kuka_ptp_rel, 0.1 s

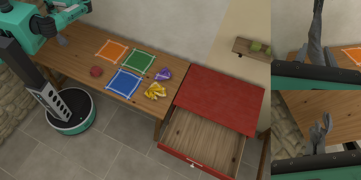R joints 77 11 -93 101 -107 77 -69, 484 97 1175, 5 17 -98, -33 -93 -17, 5. L joints -46 8 -10 123 -29 15 15, 345 152 1105, 94 -34 1, -33 -92 -20, 44. Torso joints 937. Base. Camera -707 -1181 2385, 48 20 -85, 33 -94 -4

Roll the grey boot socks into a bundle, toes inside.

R: GRIP(0.0)
L: PTP_REL {A1 0.08, A2 0.04, A3 0.10, A4 -0.18, A5 0.09, A6 0.12, A7 0.02}
